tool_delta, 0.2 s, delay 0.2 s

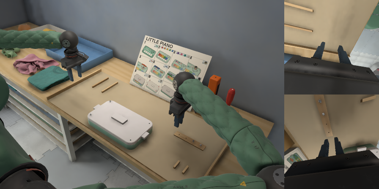R 167 709 761, -1 100 0, -62 0 -78, 19. L -346 673 1070, 0 100 0, -63 0 -78, 43. Camera 802, 1 59 81, 100 -1 0

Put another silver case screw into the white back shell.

R574489512500500500500 L500500500
